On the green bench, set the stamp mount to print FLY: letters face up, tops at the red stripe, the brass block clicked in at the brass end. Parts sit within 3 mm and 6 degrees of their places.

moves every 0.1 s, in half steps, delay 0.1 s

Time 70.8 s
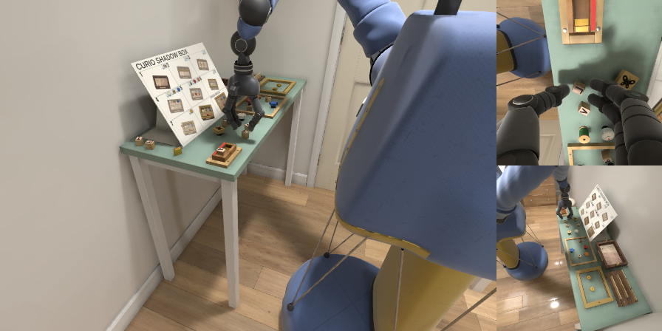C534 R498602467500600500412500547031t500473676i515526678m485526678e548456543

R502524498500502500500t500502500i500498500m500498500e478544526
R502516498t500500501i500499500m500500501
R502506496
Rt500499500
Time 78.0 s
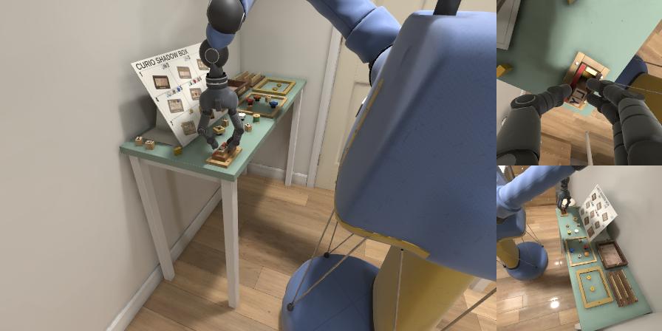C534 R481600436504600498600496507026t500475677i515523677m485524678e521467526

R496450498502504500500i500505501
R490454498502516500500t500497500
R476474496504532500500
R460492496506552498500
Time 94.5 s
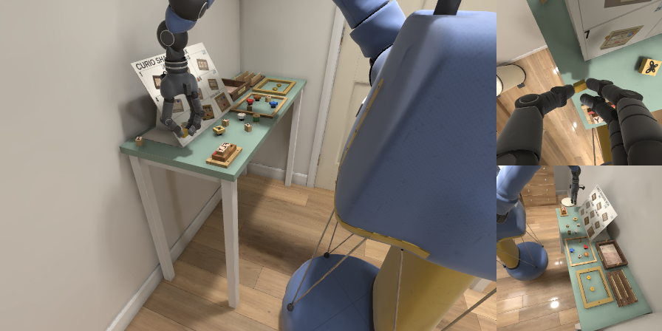C534 R456592439498600501560500580013t500481676i515520678m485512676e527445502

R572496509502412500500
R572498509504410500500
R572498507504410500500e536480514
R572498509504412500500e528498536
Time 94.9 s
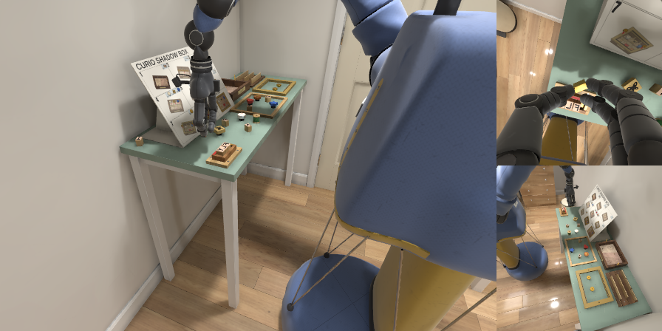C534 R470592441497600502504498600013t500481676i515520678m485512676e533441505

R568498511504416500500e528496532
R562500509504422500500
R550502502504438500500
R534508500504458498500
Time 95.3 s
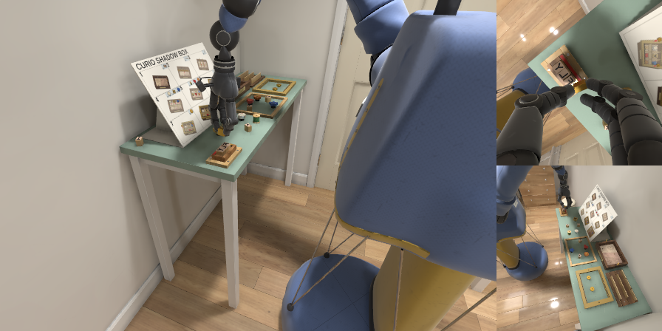C534 R484592443495600502446495584013t500481676i515520678m485512676e540438510

R518516500502478498500
R506522500500492498500
R502514498
hold
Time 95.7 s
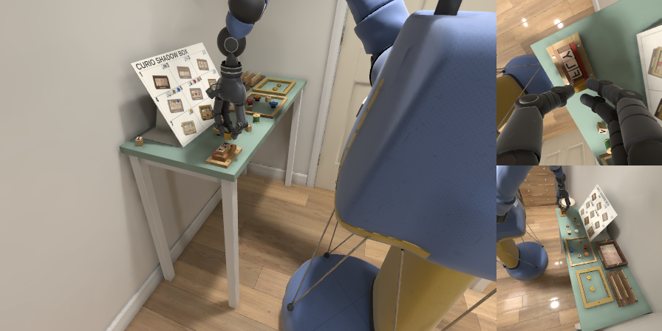C534 R487597444495600503434495575013t500481676i515520678m485512676e539439511

R502498498
hold
hold
hold
R500504496
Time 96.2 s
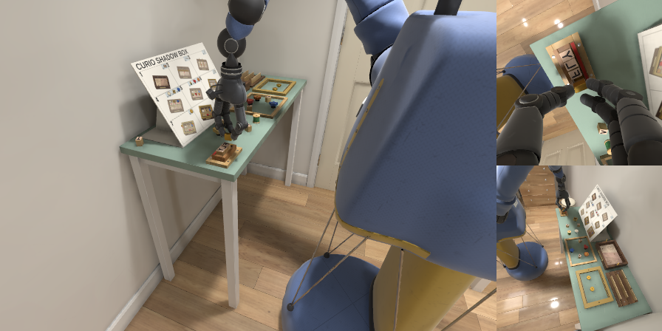C534 R487597444495600503434495575013t500481676i515520678m485512676e539440511

R500510494500500498500
R498514492e482510494
R498516492500500498500e482510494
R500516494e484512498
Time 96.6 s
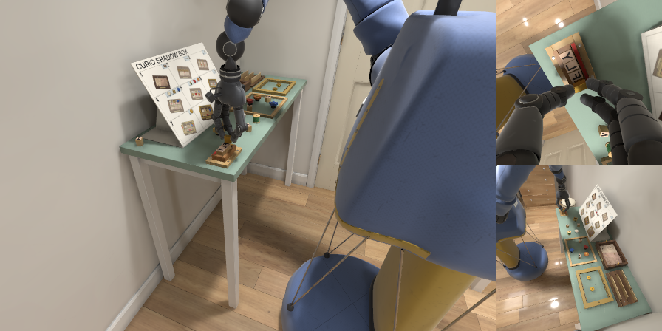C534 R487599443497600503434496575013t500481676i515520678m485512676e536441509

R502512496e488510502
R502508498e490508504
R500506498e492508504
R500504498e494506504
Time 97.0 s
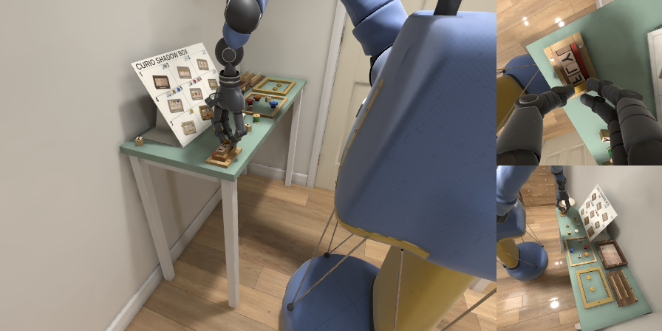C534 R487602443497600503434496575013t500481676i515520678m485512676e534443509

Re498504504
hold
hold
hold
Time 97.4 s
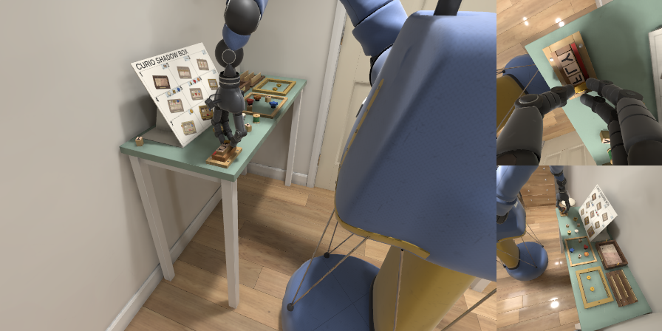C534 R486603443497600502434496575013t500481676i515520678m485512676e534443509

Rt500502500i500495499
Rt500501500i500499500
Rt500498500i500502500m500502500
R502498496t500497500i500503500m500503500
Rt500495500i500504499m500505500
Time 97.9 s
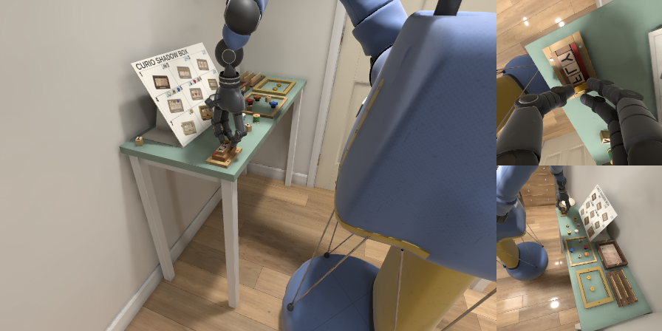C534 R486603443497600502434496575015t500480676i515522679m485513676e534443509

hold
R500498498i500501500
Rm500505501
Ri500499500m500506501
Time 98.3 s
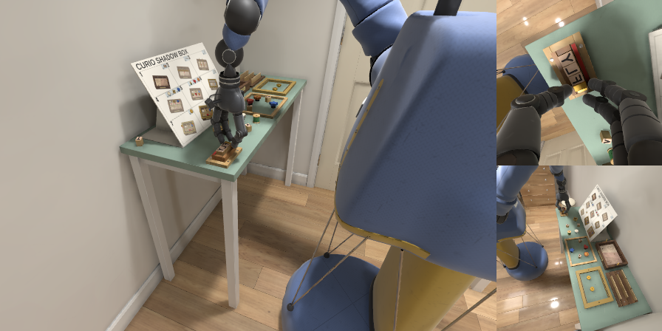C534 R486603442497600502434496575023t500476676i515525678m485517676e534443509

Rt500499501
R502492498m500504501
R502480498
R498474500
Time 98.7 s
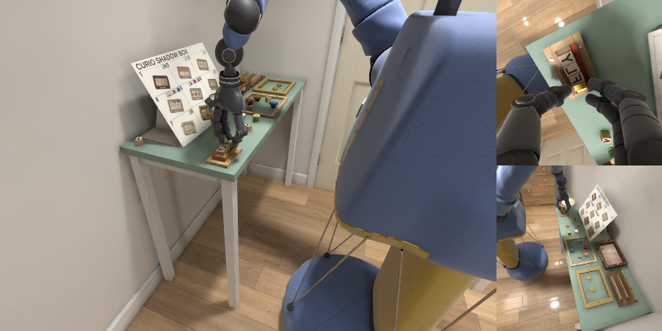C534 R486602443497600502434496575026t500475677i515524678m485523677e534443509

R492476506
R484482514
R476492520e494526540
R478502518e482538546
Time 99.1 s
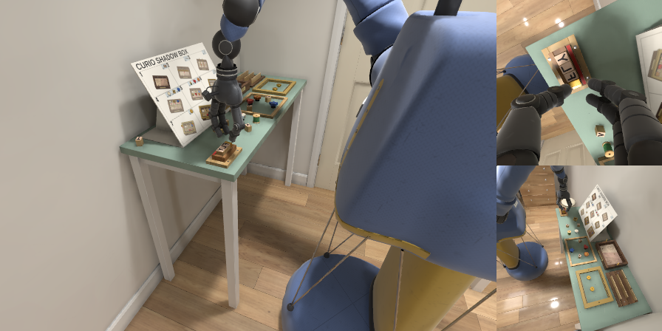C534 R483597445497600502434496575027t500475677i515524678m485524678e537443514

R488512510
R498512500
R502510496
R502510498t500499500
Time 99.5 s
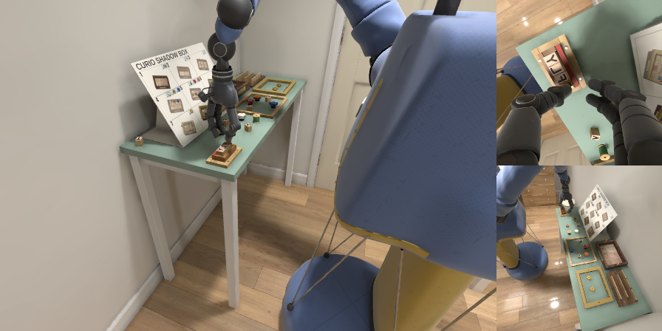C534 R481600447497600502434496575025t500476676i515524678m485524678e534446516

R500514500
R500518500t500497501
R500518500t500496502
R500518500
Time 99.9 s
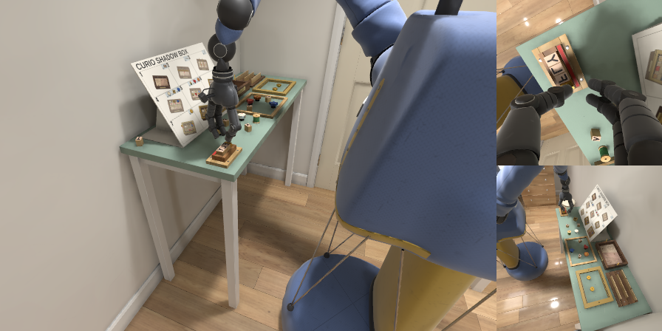C534 R482600447498600501434497575024t500477675i515524678m485524678e534447517

Rt500495503
hold
Rt500494504
hold
R500508500
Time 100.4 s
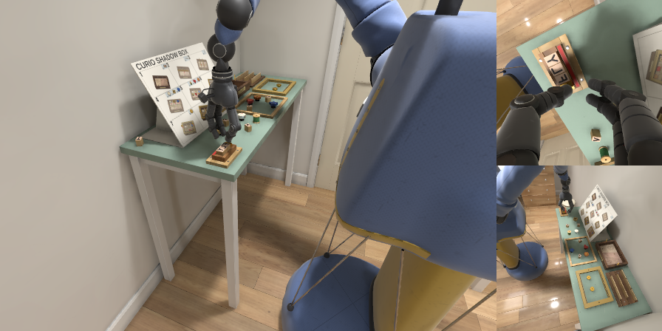C534 R482600447498600501434498575025t500477675i515524678m485524678e534448518

R500492500t500493504
R502464492
R504428478e540458482
R506410464t500495498i500507500m500508500e544452476
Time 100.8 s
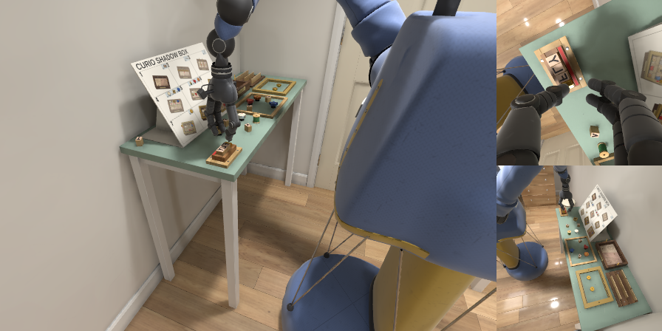C534 R481593446497600502434497575031t500470679i515524678m485524678e539443516

R508414452t500490498i500514500m500515500e534458472
R506436452e522470472
R502456460
R502474474
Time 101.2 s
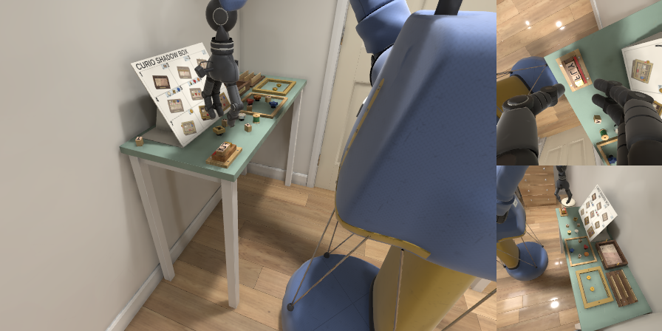C534 R483578436497600503434496575054t500461677i515537678m485537678e545436510

R502486488
R502496496
hold
hold
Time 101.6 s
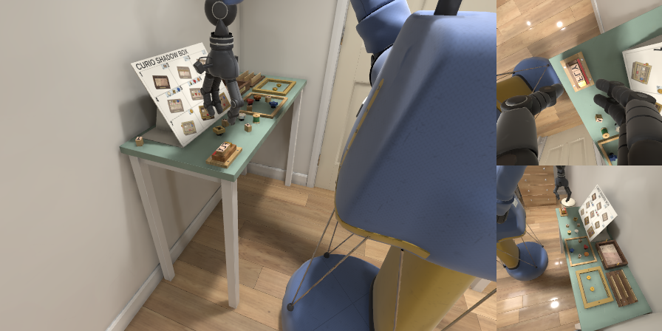C534 R483577435497600503434496575056t500460677i515538678m485538678e545435509

hold
hold
hold
hold
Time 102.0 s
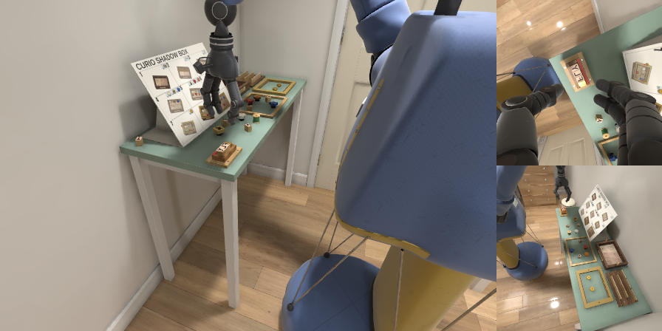C534 R483577435497600503434496575056t500460677i515538678m485538678e545435509

hold
hold
hold
hold
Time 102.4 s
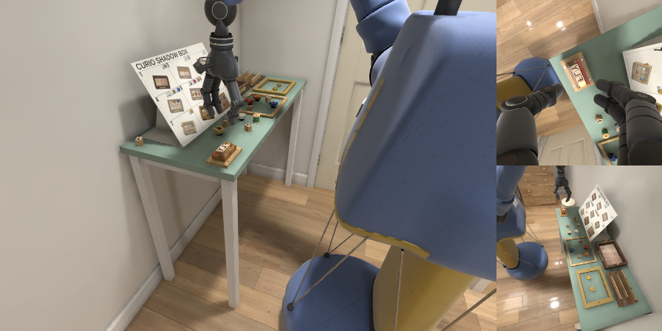C534 R483577435497600503434496575056t500460677i515538678m485538678e545435509

done
